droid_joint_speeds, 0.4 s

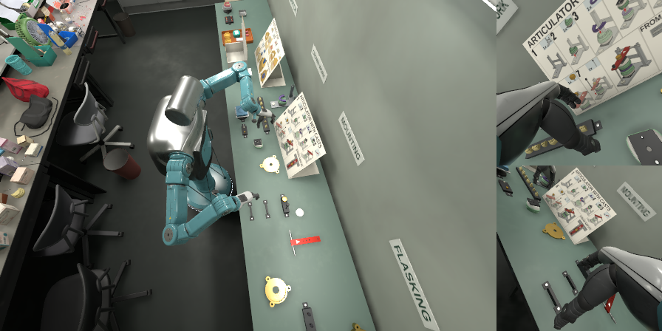R joints 18 77 22 123 96 -84 -2, 417 -362 169, 0 0 -100, 82 57 0, 96, tips 15 -12 123, 21 106 124, 4 106 125. L joints 105 41 -86 123 61 -101 105, 505 162 116, 0 -7 -100, -90 -44 3, 79, tips 15 0 124, 21 -94 125, 5 -94 125. Torso joints 225. Base. Camera 484 -647 1168, -6 44 -90, 100 6 -3

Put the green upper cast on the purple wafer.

[-0.01, 0.00, -0.01, 0.00, -0.01, 0.01, 0.00, 0.00, 0.000, 0.000, 0.000, 0.000, 0.000, 0.000, 0.000, 0.000, 0.000, -0.03, -0.45, -0.14, 0.12, -0.12, 0.03, 0.00, 0.18, 0.000, 0.000, 0.000, 0.000, 0.000, 0.000, 0.000, 0.000, 0.000, 0.003, 0.000, 0.000, 0.000]
